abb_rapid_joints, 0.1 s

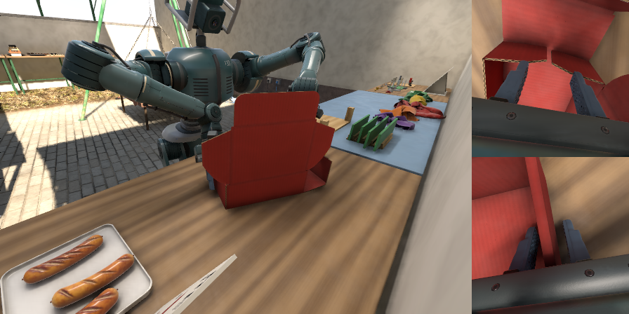R joints 107 40 -125 128 -126 73 -66, 433 -180 30, 49 -15 -86, -28 -96 1, 34. L joints 113 13 -122 82 -62 68 -49, 505 51 86, 1 -1 -100, 96 -28 1, 57. Torso joints 327. Base. Camera 874 -466 398, -70 55 -46, 60 80 3
T_ROB_R: MoveAbsJ [107.0,39.8,-124.7,128.4,-125.5,73.4,-66.5], vmax, fine, tool0;
T_ROB_R: g_MoveTo 34.2;
T_ROB_L: MoveAbsJ [113.3,12.8,-122.5,82.1,-62.1,68.0,-48.8], vmax, fine, tool0;
T_ROB_L: g_MoveTo 57.4;
Set_torso [327.2];
Set_base [0.0,0.0,0.0];

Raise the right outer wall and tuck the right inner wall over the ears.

T_ROB_R: MoveAbsJ [106.5,39.6,-124.9,128.1,-126.1,73.3,-66.2], vmax, fine, tool0;
T_ROB_R: g_MoveTo 18.2;
T_ROB_L: MoveAbsJ [112.9,13.2,-122.8,82.9,-62.4,67.5,-48.8], vmax, fine, tool0;
T_ROB_L: g_MoveTo 57.5;
